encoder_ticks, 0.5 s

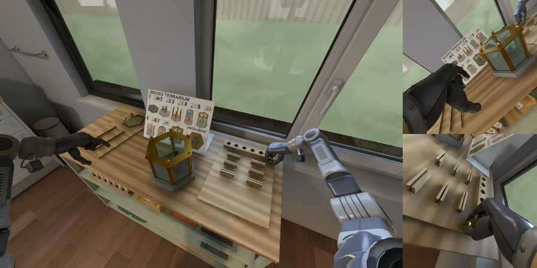R joints 51 62 -57 37 84 -75 -78, 579 -414 27, 0 0 -100, 63 78 0, 5, tips 15 31 124, 16 58 125, 6 44 74, -10 40 65, -22 39 59. L joints 64 56 -44 72 87 -82 -54, 552 366 202, 24 -24 -94, -67 66 -34, 51, tips 15 -2 124, 15 -92 125, 6 -44 74, -10 -40 66, -21 -39 60. Torso joints 580. Base. Camera 118 -8 650, 75 -7 -66, -9 -100 0
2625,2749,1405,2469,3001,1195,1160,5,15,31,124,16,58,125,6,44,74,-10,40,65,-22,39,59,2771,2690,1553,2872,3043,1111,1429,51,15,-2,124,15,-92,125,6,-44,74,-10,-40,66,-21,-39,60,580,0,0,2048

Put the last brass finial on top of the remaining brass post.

2628,2753,1406,2479,3000,1189,1169,0,17,45,120,18,45,121,6,44,68,-10,40,60,-20,40,55,2771,2690,1553,2872,3043,1111,1429,51,15,-2,124,15,-92,125,6,-44,74,-10,-40,66,-21,-39,60,580,0,0,2048
